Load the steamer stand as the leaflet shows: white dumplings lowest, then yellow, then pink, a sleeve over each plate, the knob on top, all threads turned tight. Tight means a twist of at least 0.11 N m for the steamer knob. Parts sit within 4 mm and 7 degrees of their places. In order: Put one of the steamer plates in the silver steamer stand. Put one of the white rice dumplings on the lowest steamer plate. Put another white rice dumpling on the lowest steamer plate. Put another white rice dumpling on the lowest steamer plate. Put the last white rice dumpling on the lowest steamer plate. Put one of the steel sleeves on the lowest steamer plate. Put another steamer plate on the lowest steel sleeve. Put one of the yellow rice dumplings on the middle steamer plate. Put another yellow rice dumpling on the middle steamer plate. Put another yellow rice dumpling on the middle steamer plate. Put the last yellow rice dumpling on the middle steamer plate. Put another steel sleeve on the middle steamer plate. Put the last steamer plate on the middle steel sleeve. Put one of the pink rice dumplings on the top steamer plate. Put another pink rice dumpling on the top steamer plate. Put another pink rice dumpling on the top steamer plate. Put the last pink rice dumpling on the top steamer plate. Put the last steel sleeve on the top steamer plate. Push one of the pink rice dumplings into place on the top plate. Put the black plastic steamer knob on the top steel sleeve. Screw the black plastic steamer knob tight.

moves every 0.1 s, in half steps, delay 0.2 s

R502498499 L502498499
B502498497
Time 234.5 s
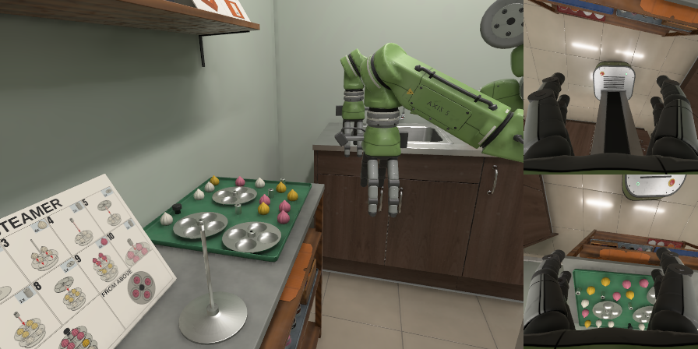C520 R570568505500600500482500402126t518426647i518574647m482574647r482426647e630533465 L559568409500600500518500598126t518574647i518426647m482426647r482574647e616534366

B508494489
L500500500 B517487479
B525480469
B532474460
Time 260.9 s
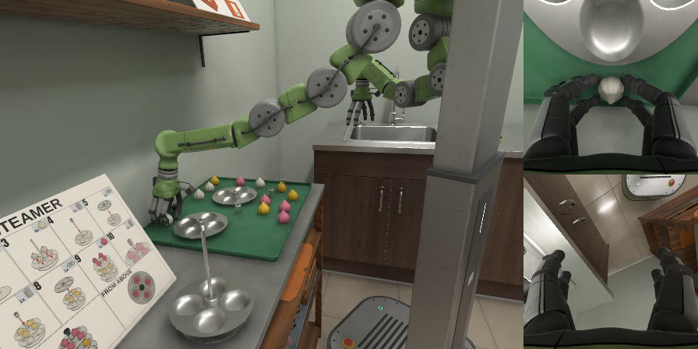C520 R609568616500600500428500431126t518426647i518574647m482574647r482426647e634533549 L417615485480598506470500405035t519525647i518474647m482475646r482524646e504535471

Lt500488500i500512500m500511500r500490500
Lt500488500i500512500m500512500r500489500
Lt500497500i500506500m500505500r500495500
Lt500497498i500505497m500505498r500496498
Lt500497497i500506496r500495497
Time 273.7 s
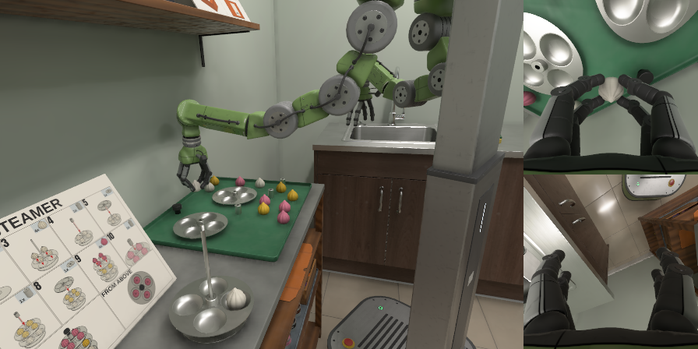C520 R609568616500600500428500431126t518426647i518574647m482574647r482426647e634533549 L438597506494599510413499452018t519518645i518484646m482483646r482517646e517540477

L519498380498558498500
L518498378498558500500t500498500
L519500380500556500500
L519498380500556498500
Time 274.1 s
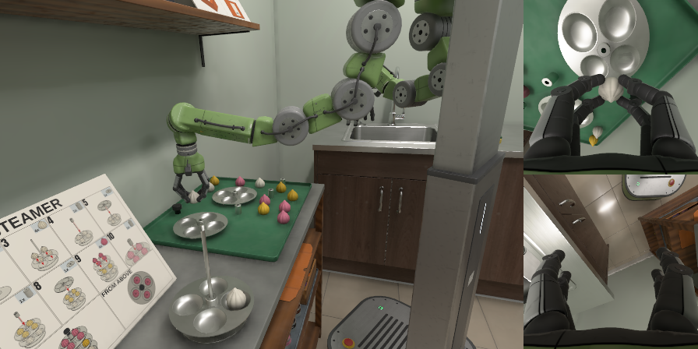C520 R609568616500600500428500431126t518426647i518574647m482574647r482426647e634533549 L442597479499599511400500494018t519518645i518484646m482483646r482517646e520541465

L519496380498558500500
L521498382498558500500
L521498382498558500500
L519496380498558500500
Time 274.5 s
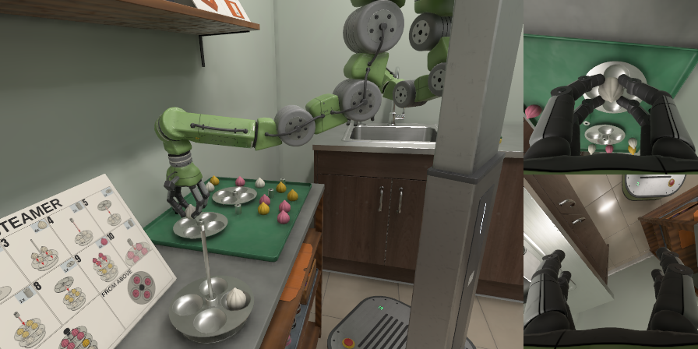C520 R609568616500600500428500431126t518426647i518574647m482574647r482426647e634533549 L446596453503599511407499536018t519517646i518484646m482483646r482517646e520537455

L519496382498558500500
L521498382498558500500
L521498382498558500500
L521498380498558500500
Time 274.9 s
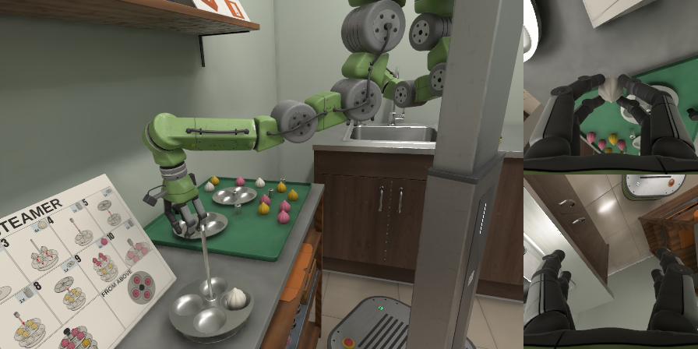C520 R609568616500600500428500431126t518426647i518574647m482574647r482426647e634533549 L450596426508599508431499572018t519517646i518484646m482484646r482517646e518532445

L519498382500556500500e483464446
L520500384498556500500
L520504394498550502500
L519508411498544502500e493490456
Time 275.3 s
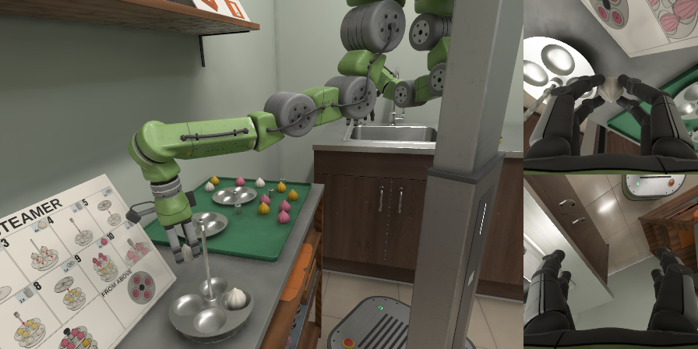C520 R609568616500600500428500431126t518426647i518574647m482574647r482426647e634533549 L455597396511599503473500596018t519517646i518484646m482484646r482517646e515525432

L516510436498532502500
L510514467498516500500
L504512487498506500500i500501499m500502499r500498499
Lt500499500m500501500
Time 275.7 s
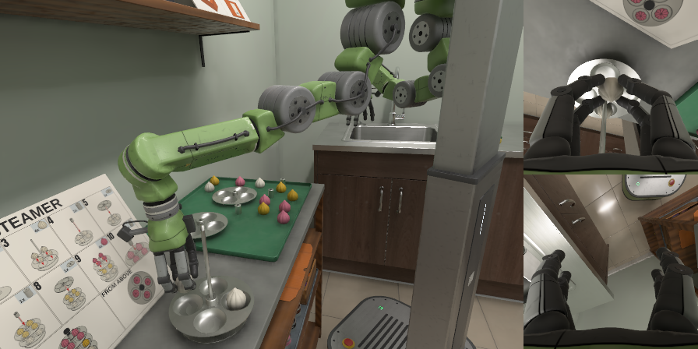C520 R609568616500600500428500431126t518426647i518574647m482574647r482426647e634533549 L458599382510599501496499600018t519517646i518484646m482484646r482517646e513523424

Li500501500
hold
hold
Lr501499500
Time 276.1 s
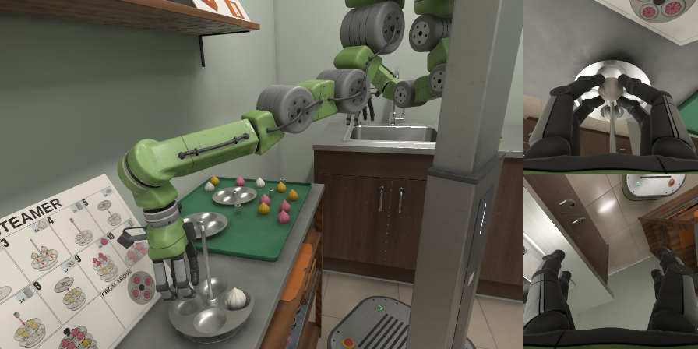C520 R609568616500600500428500431126t518426647i518574647m482574647r482426647e634533549 L458601381511599500497500600018t519517646i518483646m482483646r482517645e513523424

hold
hold
hold
hold
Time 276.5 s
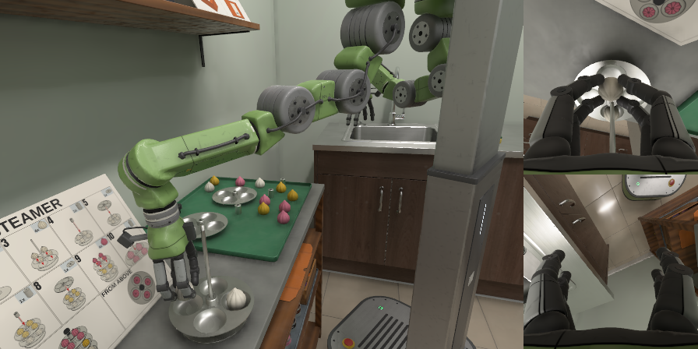C520 R609568616500600500428500431126t518426647i518574647m482574647r482426647e634533549 L458601381511599500497500600018t519517646i518483646m482483646r482517646e513523424

L504498501m501502499r501498499
Lm501502499r501498499
L502498502m501502499r501498499
Li501502499m501502499
Li501502499
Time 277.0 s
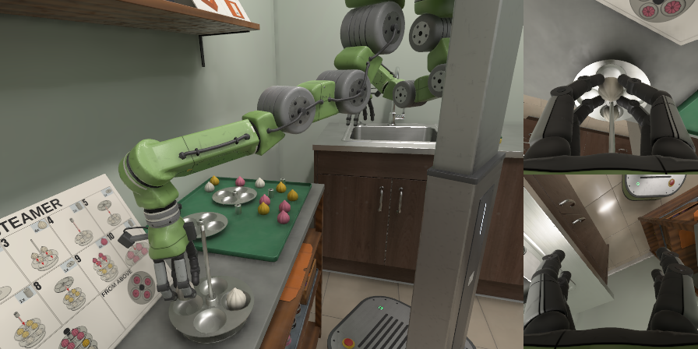C520 R609568616500600500428500431126t518426647i518574647m482574647r482426647e634533549 L458601381511599500497500600018t519517646i518483646m482483646r482517645e513523424

L502500500i501502499
L504512499i501501500m501501500r501498500
L504526499i501501500m501501500r501499500
L502528500i501501500m501501500r501499500
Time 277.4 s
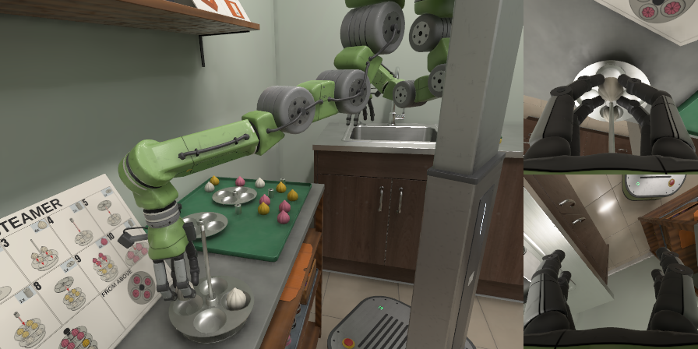C520 R609568616500600500428500431126t518426647i518574647m482574647r482426647e634533549 L458602381511599500497500600018t519517646i518483646m482483646r482517645e513524424

L502522502i501501500m501501500r501499500
L502510500t500500499i501501500m501501500r501499500
Li501501500m501501500r501499500
Li501501500m501501500r501499500
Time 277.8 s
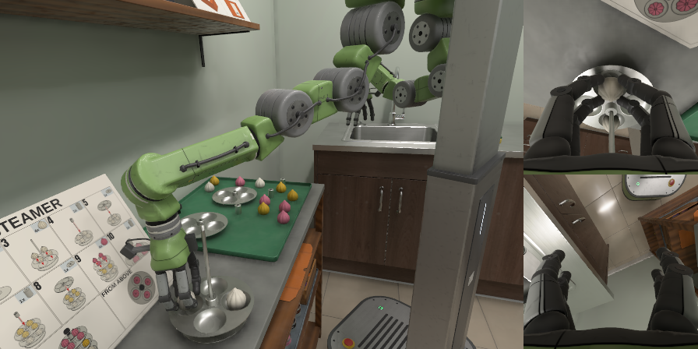C520 R609568616500600500428500431126t518426647i518574647m482574647r482426647e634533549 L458607381511599500497500600019t519517646i518483646m482483646r482518646e512525424

Li501500499
Li501500500m501500500r501500500
hold
Lt500501500
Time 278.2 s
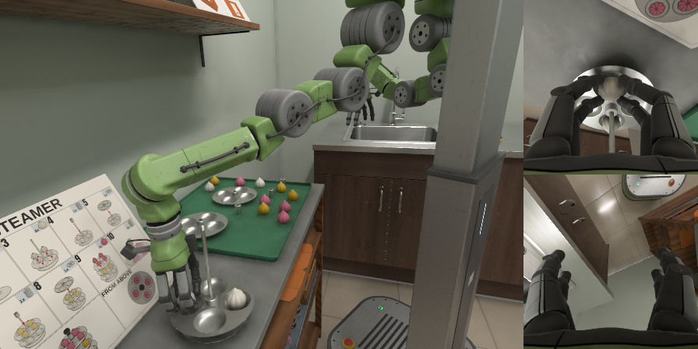C520 R609568616500600500428500431126t518426647i518574647m482574647r482426647e634533549 L458607381511599500497500600019t519518645i518483646m482483646r482518646e512525424

Lt500502500i500499500m500499500r500501500
Lt500503500i500498500m500498500r500503500
Li500497500m500497500
hold
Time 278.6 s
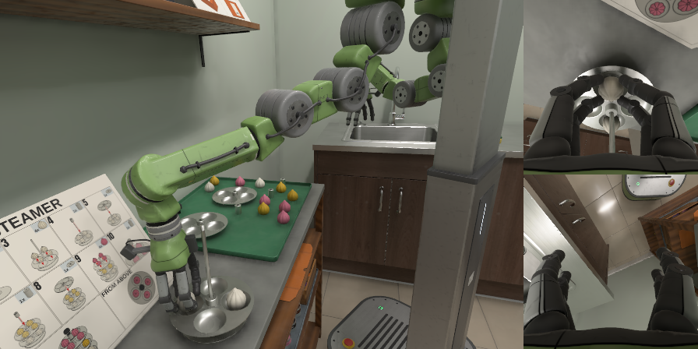C520 R609568616500600500428500431126t518426647i518574647m482574647r482426647e634533549 L458607381511599500497500600022t519520645i518482646m482482646r482519646e512525424

Li500497500m500497500r500502500
L502494502t500501501i500497500
L502474502t500502501m500498500
L502454502r500501500
L503444504
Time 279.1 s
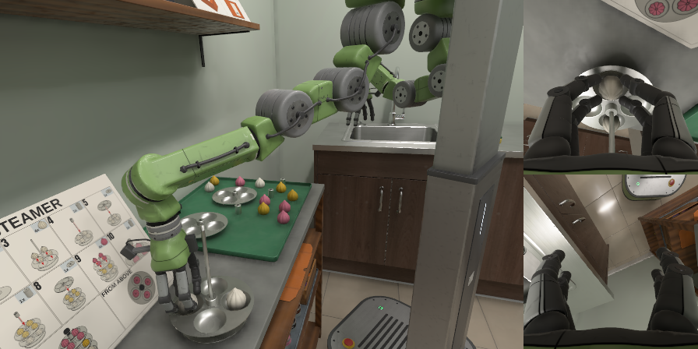C520 R609568616500600500428500431126t518426647i518574647m482574647r482426647e634533549 L458606381511599500497500600028t519521646i518478647m482478646r482522646e513525424

L505448513e509494513
L506460540500496500500e514510528
L507476566500494498500
L510488582502492498500
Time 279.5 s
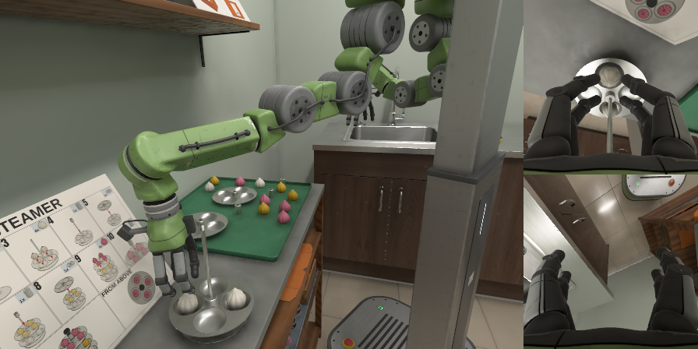C520 R609568616500600500428500431126t518426647i518574647m482574647r482426647e634533549 L458595384510600500497500600030t519522646i518477647m482478646r482522646e516524428

L512494591502490500500
L517498605500488500500
L521500614500486500500
L526502617502484502500
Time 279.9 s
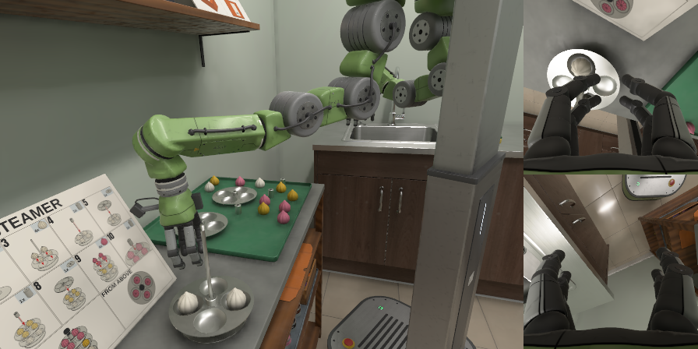C520 R609568616500600500428500431126t518426647i518574647m482574647r482426647e634533549 L459593402510599500490501600030t519522646i518477647m482478646r482522646e523530440

L526502619502484502500
L526504619500484502500
L528504619500484500500
L528506621502484500500
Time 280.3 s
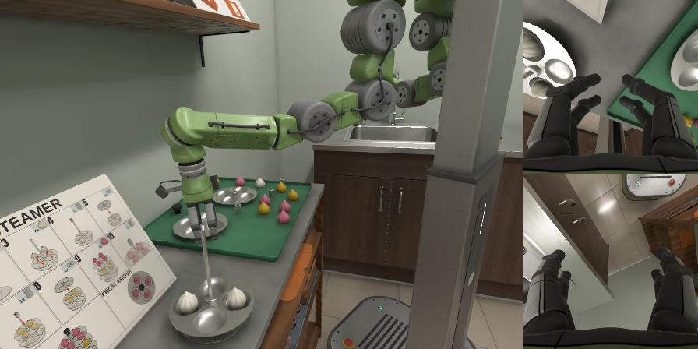C520 R609568616500600500428500431126t518426647i518574647m482574647r482426647e634533549 L465594432508600501477501597030t519522646i518477647m482478646r482522646e534536453

L528506619502486502500
L528506617502486502500
L528504617500484502500
L528506619500484502500
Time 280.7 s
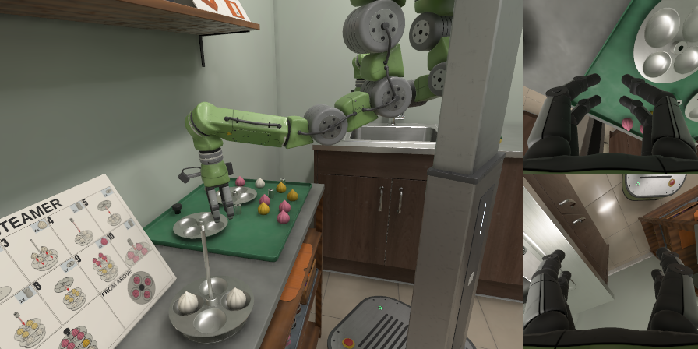C520 R609568616500600500428500431126t518426647i518574647m482574647r482426647e634533549 L471595458506600502467500594030t519522646i518477647m482478646r482522646e543541462

L528506619500484502500
L528506617502484502500
L528506617502484502500
L528506617500484502500
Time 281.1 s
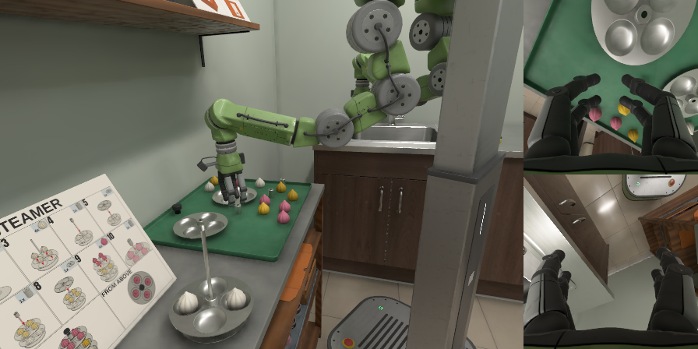C520 R609568616500600500428500431126t518426647i518574647m482574647r482426647e634533549 L477596484504600502455501589030t519522646i518477647m482478646r482522646e548545468

L526504617500484502500
L526504617500486502500
L528506617500486502500
L528506619500484502500
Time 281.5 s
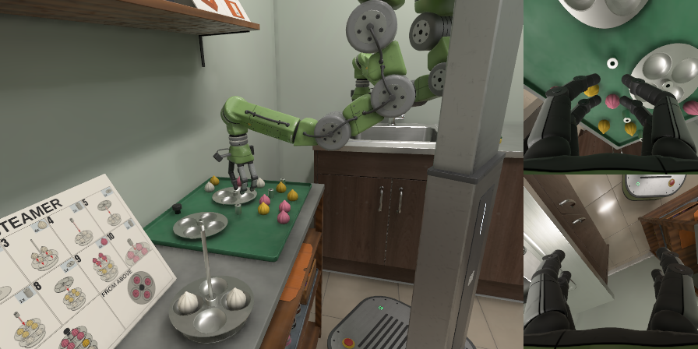C520 R609568616500600500428500431126t518426647i518574647m482574647r482426647e634533549 L482597507503600501446501584030t519522646i518477647m482478646r482522646e548547474

L526506619500484502500
L526508619502484502500
L525508615502484502500
L522512602500486502500
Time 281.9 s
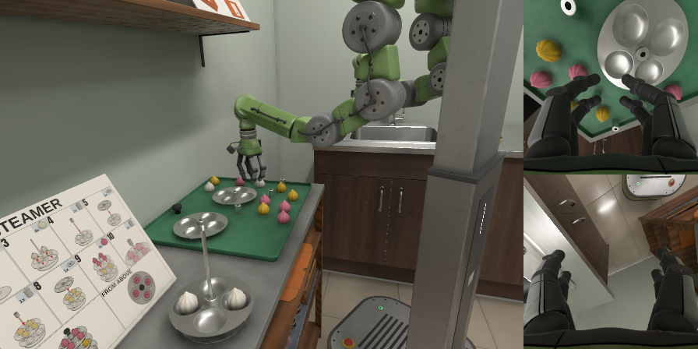C520 R609568616500600500428500431126t518426647i518574647m482574647r482426647e634533549 L487599533501600500437501577030t519522646i518477647m482478646r482522646e544547486

L519514584500490502500
L513516553502494502500
L505518524502496502500
hold
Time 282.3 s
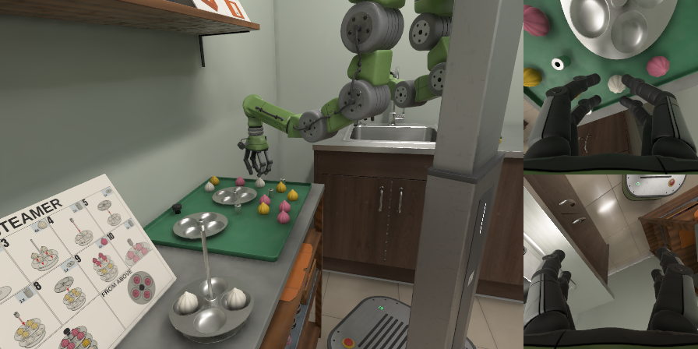C520 R609568617500600500428500431126t518426647i518574647m482574647r482426647e634533549 L492602554500600499430501571030t519523646i518477647m482478646r482522646e542546496

L500502498
hold
hold
hold
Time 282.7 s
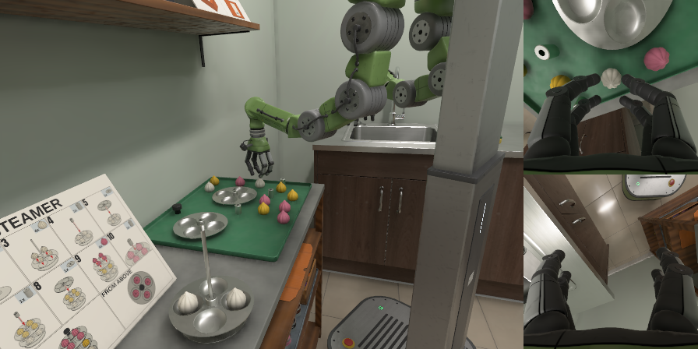C520 R609568616500600500428500431126t518426647i518574647m482574647r482426647e634533549 L493604556500600500429500570030t519523646i518477647m482478646r482522646e542547497

hold
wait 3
L499500496
hold
hold
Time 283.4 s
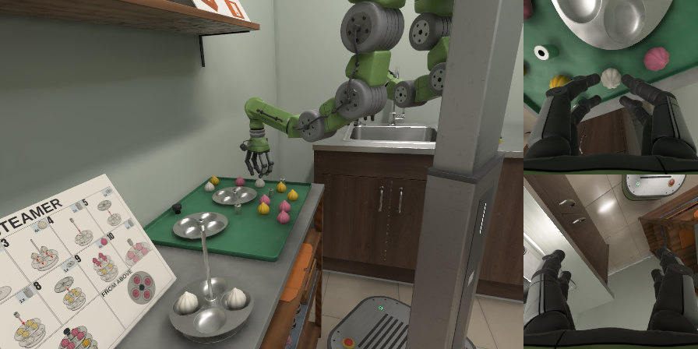C520 R609568616500600500428500431126t518426647i518574647m482574647r482426647e634533549 L492604556500600500429500570030t519523646i518477647m482478646r482522646e542547496

L500498498
hold
L500502498t500503500i500498500m500497500r500503500e498512502
L502520498e498516502
L502540498m500498500
L500540500
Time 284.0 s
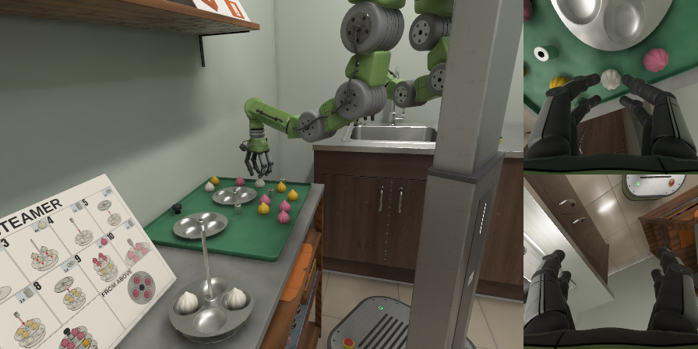C520 R609568616500600500428500431126t518426647i518574647m482574647r482426647e634533549 L492605556499600500429500570032t519524646i518476647m482476646r482523646e542549496

L500534498
L502518498
L502504498
hold
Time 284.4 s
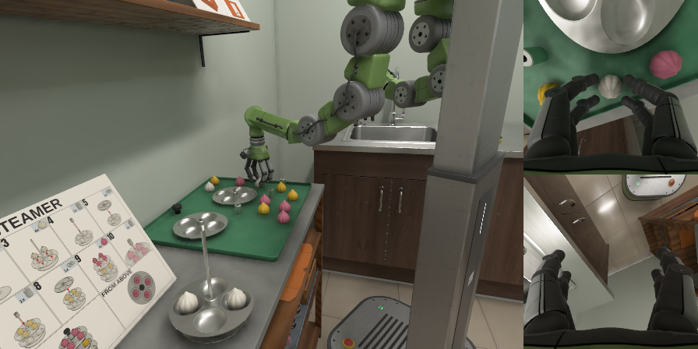C520 R609568616500600500428500431126t518426647i518574647m482574647r482426647e634533549 L492614556500600500429500570034t519525646i518475647m482475646r482525646e542550496

hold
hold
Lt500495500i500506500m500505500r500495500
Lt500489500i500511500m500511500r500490500
Lt500489500i500512500m500512500r500489500
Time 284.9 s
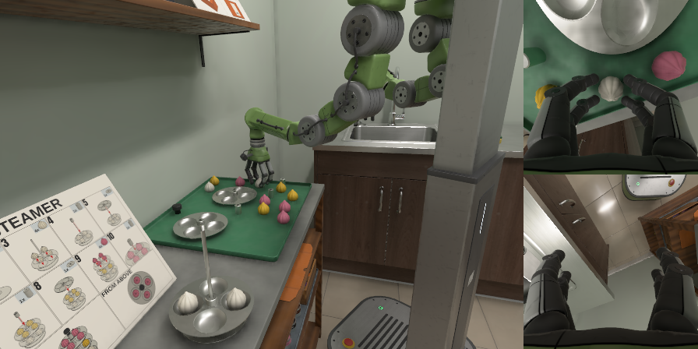C520 R609568616500600500428500431126t518426647i518574647m482574647r482426647e634533549 L492614556500600500429500570033t519525646i518476647m482476646r482525646e542551496

Lt500490500i500507500m500511500r500489500
Lt500500499i500503498m500503498r500497498
Lt500499498i500505497m500505497r500496497
L502488498i500506497
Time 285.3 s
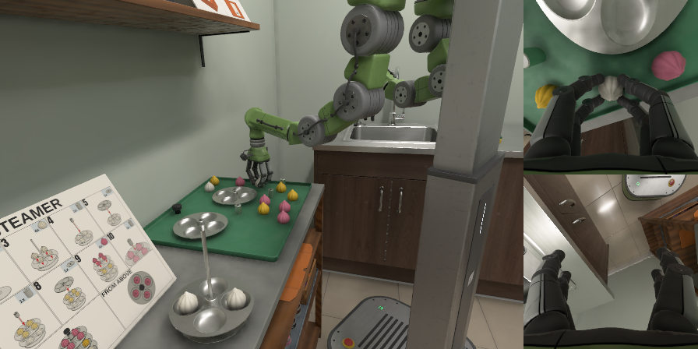C520 R609568616500600500428500431126t518426647i518574647m482574647r482426647e634533549 L492613556500600500429500570017t519516647i518483648m482483648r482518647e542550496

L500464500i500504498m500504498
L500446498m500503499
L501440494i500503499
L495448475500498498500
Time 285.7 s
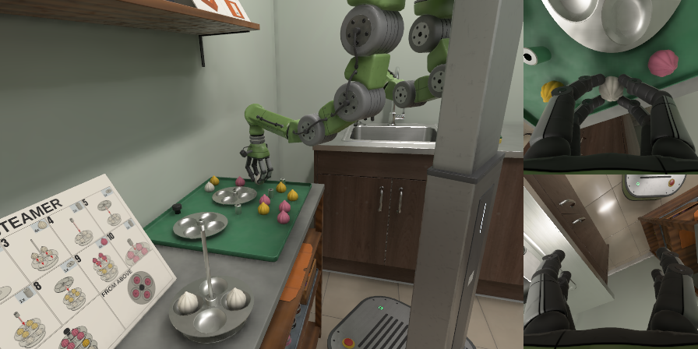C520 R609568616500600500428500431126t518426647i518574647m482574647r482426647e634533549 L492607556499600500429499570017t519517646i518484646m482483646r482518646e542549496

L485466448502496498500
L476478421502494498500
L469484396502490498500
L465488385502488498500
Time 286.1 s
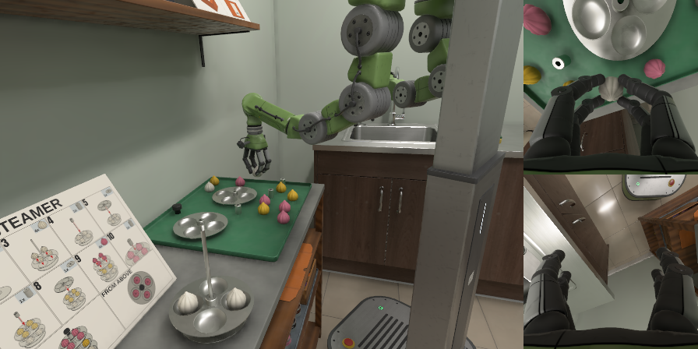C520 R609568617500600500428500431126t518426647i518574647m482574647r482426647e634533549 L488598543501600502426499567017t519517646i518484646m482483646r482518646e542548490

L464492381502490498500
L466494380501490496500
L466496382502490498500
L464496383502490498500
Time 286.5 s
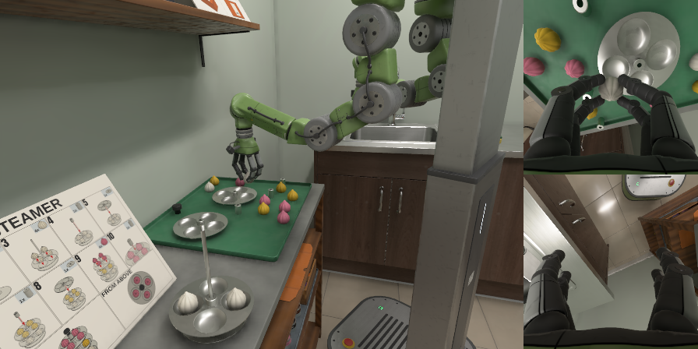C520 R609568616500600500428500431126t518426647i518574647m482574647r482426647e634533549 L481597520503600504421500562017t519517646i518484646m482483646r482518645e544549478

L464498381502490498500
L466498380502488498500
L466498380502488498500
L466498380502490498500
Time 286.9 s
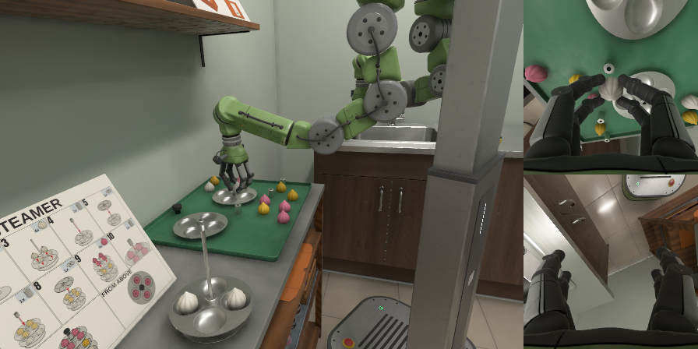C520 R609568616500600500428500431126t518426647i518574647m482574647r482426647e634533549 L472596491504600507416500554017t519517646i518484646m482483646r482518645e544549470

L464496381500490500500
L464496381500490500500
L466498380502490498500
L468498382502490500500
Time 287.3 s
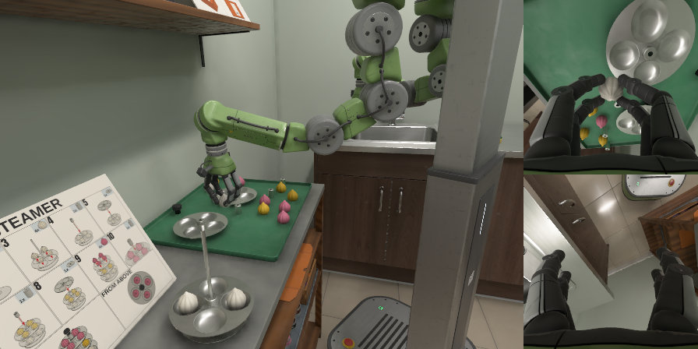C520 R609568616500600500428500431126t518426647i518574647m482574647r482426647e634533549 L465596465505599510412500547017t519517646i518484646m482483646r482517645e538546463

L468498382502488500500
L468496382502488500500
L470496380500490500500i500502499
L472496379500490500500
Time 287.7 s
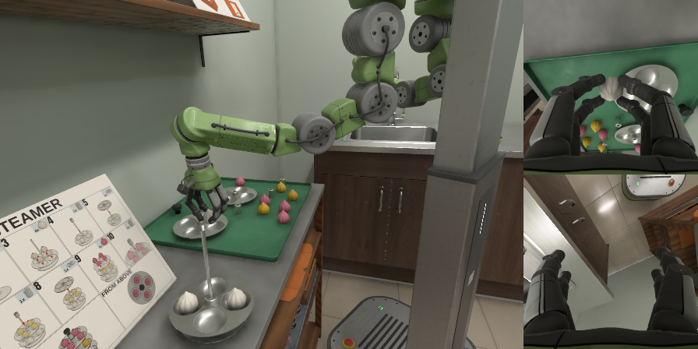C520 R609568616500600500428500431126t518426647i518574647m482574647r482426647e634533549 L458595442505599512409500541017t519517646i518485646m482484646r482517645e529542453

L472496381500488500500
L474496383502488500500
L478498380502488500500
L482498379500488502500r500498499
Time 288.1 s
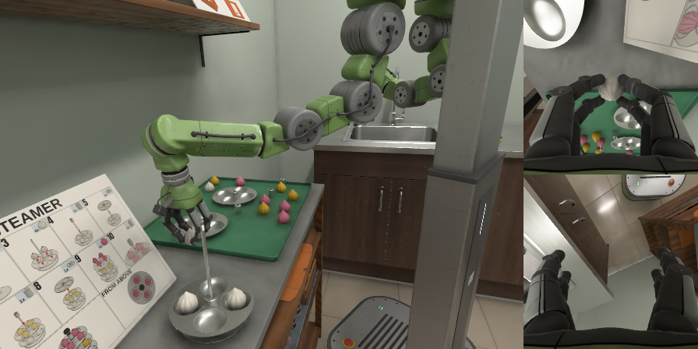C520 R609568616500600500428500431126t518426647i518574647m482574647r482426647e634533549 L451595413506599515405501532017t519517646i518484646m482484646r482517645e518535440

L488498380498486502500
L498498388498486502500
L511498400498486502500r500498500
L524500416496486503500
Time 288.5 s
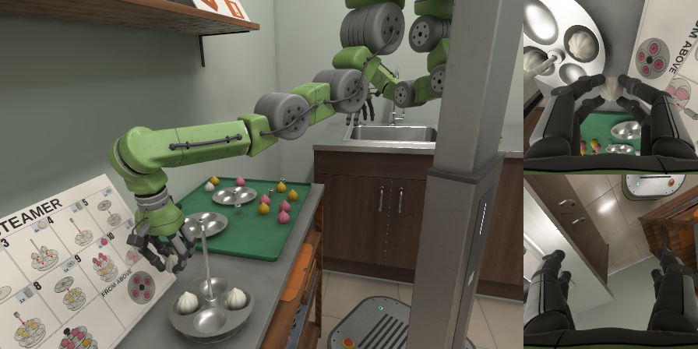C520 R609568616500600500428500431126t518426647i518574647m482574647r482426647e634533549 L449596390504599517403500524017t519517646i518484646m482484646r482517645e510524423

L536500436496486501500
L550504453494486501500r500497499
L560504462494486501500
L568508472494486501500
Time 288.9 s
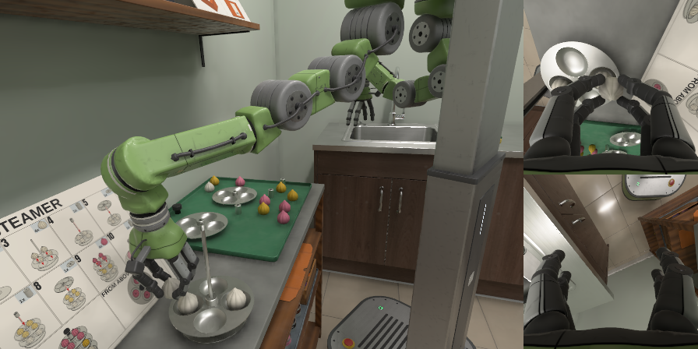C520 R609568616500600500428500431126t518426647i518574647m482574647r482426647e634533549 L458597374502599514401500512017t519517646i518484646m482484646r482518646e513522415

L565508479494488501500
L555514489496490499500
L532518496
L516516499
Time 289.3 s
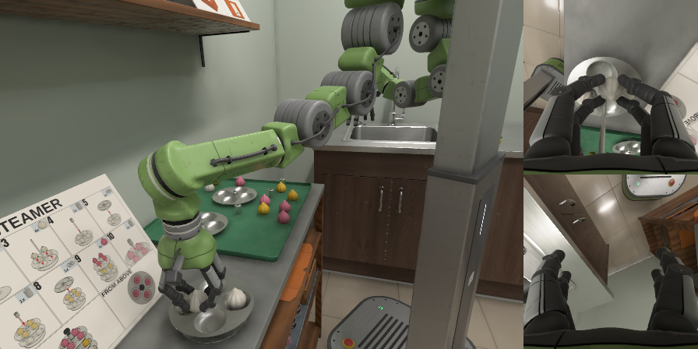C520 R609568616500600500428500431126t518426647i518574647m482574647r482426647e634533549 L470599369500599511400500503017t519517646i518484646m482484646r482517645e523531417

L504506499500500500500
hold
hold
Lm500503498
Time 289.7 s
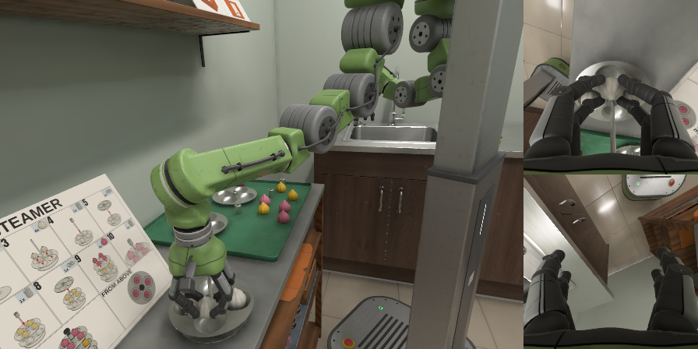C520 R609568616500600500428500431126t518426647i518574647m482574647r482426647e634533549 L471601369500599511400500503017t519517646i518484646m482484646r482517645e524533418

hold
hold
Lm500502499
Lt499498499
hold
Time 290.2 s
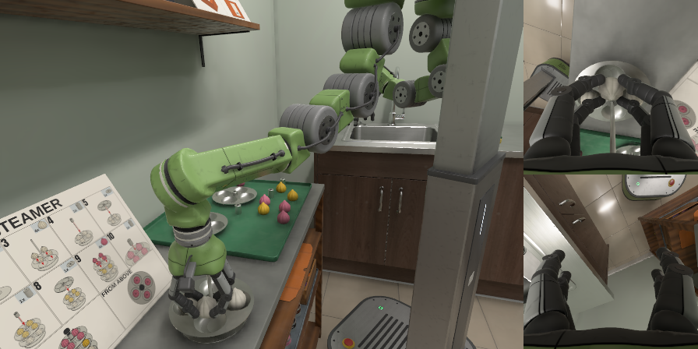C520 R609568616500600500428500431126t518426647i518574647m482574647r482426647e634533549 L471601369500599511400500503017t519517646i518485646m482484645r482517645e524533418

hold
hold
L504498501
L505498503
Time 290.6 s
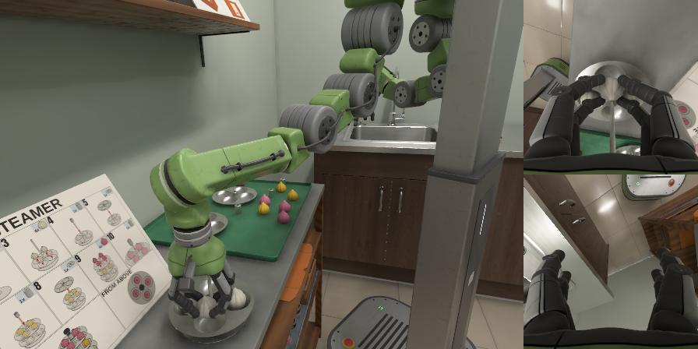C520 R609568616500600500428500431126t518426647i518574647m482574647r482426647e634533549 L471601369500599511400500503017t518517645i518484646m482484645r482517645e524533418

hold
hold
hold
L502512502i500501500m500501500r500499500
L504528501t500499500
